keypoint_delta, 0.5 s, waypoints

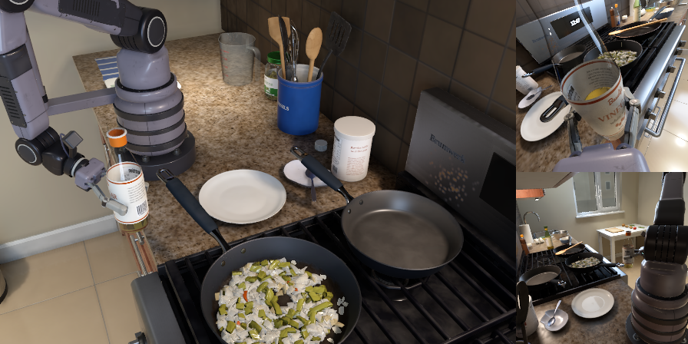R -229 552 703, 88 35 -34, -36 0 -93, 59. Camera 714, 0 58 82, 100 0 0

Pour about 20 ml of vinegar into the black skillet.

R503460499497500490504500508
